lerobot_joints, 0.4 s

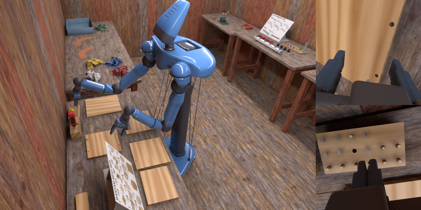R joints 20 43 71 2 -100 -7, 681 -423 101, 25 -5 -97, -21 -98 0, 6. L joints -23 7 123 -5 -102 -81, 504 60 81, 46 -10 -88, -86 18 -47, 75. Torso joints 556. Base. Camera 887 1315 1300, -41 -69 -60, -87 50 2
{"right_j1.pos": 19.7, "right_j2.pos": 43.0, "right_j3.pos": 71.4, "right_j4.pos": 2.1, "right_j5.pos": -99.7, "right_j6.pos": -7.2, "right_grip.pos": 6, "left_j1.pos": -22.7, "left_j2.pos": 6.6, "left_j3.pos": 122.9, "left_j4.pos": -5.3, "left_j5.pos": -101.6, "left_j6.pos": -81.4, "left_grip.pos": 80, "t1.pos": 556.0, "forward.pos": 0.0, "left.pos": 0.0, "turn_left.pos": 0.0}

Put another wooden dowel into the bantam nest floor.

{"right_j1.pos": 19.7, "right_j2.pos": 45.8, "right_j3.pos": 74.3, "right_j4.pos": 2.1, "right_j5.pos": -105.5, "right_j6.pos": -7.0, "right_grip.pos": 0, "left_j1.pos": -22.7, "left_j2.pos": 6.7, "left_j3.pos": 122.8, "left_j4.pos": -5.3, "left_j5.pos": -101.6, "left_j6.pos": -81.4, "left_grip.pos": 80, "t1.pos": 555.9, "forward.pos": 0.0, "left.pos": 0.1, "turn_left.pos": 0.0}
